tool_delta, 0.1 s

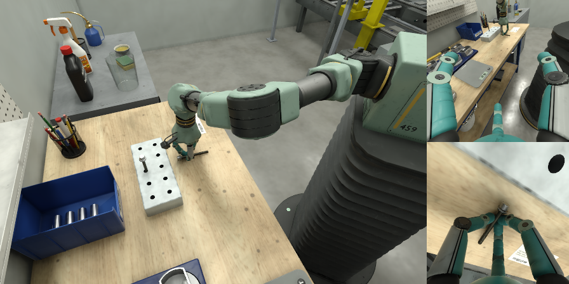R -94 656 553, -5 100 -2, -35 0 94, 4, tips 0 -15 146, 5 5 145, -7 5 144. L 438 437 74, -75 35 56, 45 -34 82, 142, tips 0 82 147, 71 -41 147, -71 -41 147. Camera 672, 0 73 68, 100 0 0

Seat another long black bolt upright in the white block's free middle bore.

R501500480500500500496t500513494i487490490m510493493 L500500500
